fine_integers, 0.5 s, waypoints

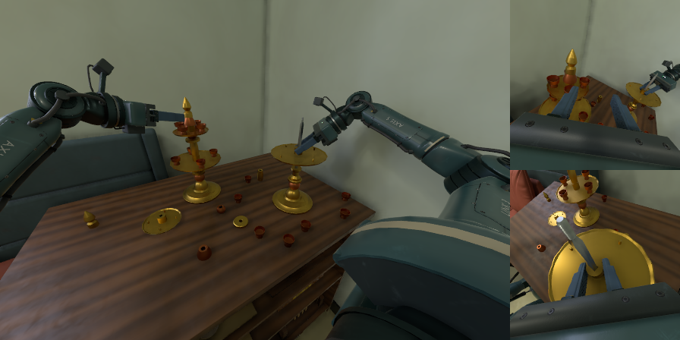R 430 -520 226, 57 45 -69, 61 -79 -1, 28. L 616 -181 347, 31 -92 -24, -95 -32 2, 60. Base. Head -39 29. Camera 100 -58 441, 68 -55 -48, -63 -78 0
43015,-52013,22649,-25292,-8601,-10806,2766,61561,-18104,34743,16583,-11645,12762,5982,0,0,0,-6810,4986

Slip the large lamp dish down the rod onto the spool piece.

42889,-52074,17751,-25290,-8608,-10823,35,61573,-18052,34758,16582,-11640,12769,5982,4,0,1,-6836,4986
